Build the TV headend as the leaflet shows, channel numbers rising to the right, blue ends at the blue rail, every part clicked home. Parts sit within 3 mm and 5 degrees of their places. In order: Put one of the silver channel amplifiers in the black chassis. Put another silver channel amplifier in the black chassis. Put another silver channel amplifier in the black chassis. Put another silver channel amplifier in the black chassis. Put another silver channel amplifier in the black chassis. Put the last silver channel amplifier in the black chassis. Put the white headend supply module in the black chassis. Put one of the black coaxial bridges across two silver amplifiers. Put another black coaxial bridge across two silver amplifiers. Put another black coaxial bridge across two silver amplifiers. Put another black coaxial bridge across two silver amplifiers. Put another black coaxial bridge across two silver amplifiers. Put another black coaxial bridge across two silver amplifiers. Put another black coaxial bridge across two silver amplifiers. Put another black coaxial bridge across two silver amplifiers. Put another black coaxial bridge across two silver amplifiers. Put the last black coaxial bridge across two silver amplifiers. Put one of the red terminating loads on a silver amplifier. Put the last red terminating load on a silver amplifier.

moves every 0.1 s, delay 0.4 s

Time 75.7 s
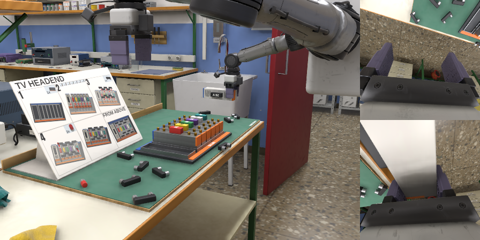C514 R572585699500600500555500583050e636511656 L473519460500600500539500592094e517486392

hold
hold
hold
hold
hold
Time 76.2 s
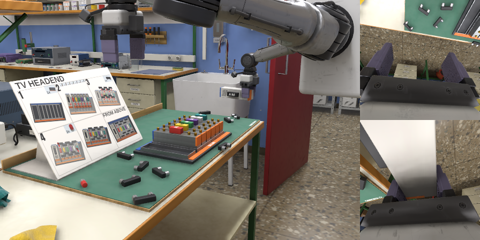C514 R589585699500600500563500578050e648511651 L468519470500600500547500588094e505486399

R498494495500499502500 L503501507501502501478
R495489487498498502500 L508503515503504501500
R490484475496497503500 L515507527506508502500
R485481464494496504500 L520510538508512504500
R483481456493495505500 L523511544510514504500
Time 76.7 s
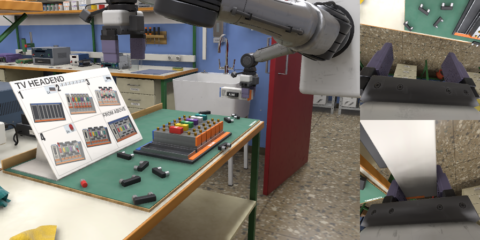C514 R589585700500600500563500578050e648511651 L469519470500600500547500588094e506486399

R482482453493495505500 L524510546510514504500e490497516
R482483451492495505500 L525510547510514504500e489496518
R481484451492494506500 L525510547511514504500e488499521
R481485451492494505500 L525511547511514504500e487501523
R481486451492495505500 L525511547511514505500e486503527
